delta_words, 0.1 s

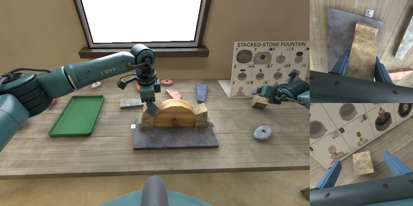R 542 421 526, 28 64 71, 93 -1 -36, 96. L -15 381 402, 11 99 1, -4 0 100, 50. Base. Head 0 42. Camera 511, 0 67 74, 100 0 0

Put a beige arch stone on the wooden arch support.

R right 0 L down 1 tipaway 0 open 15 B500500500 E499500
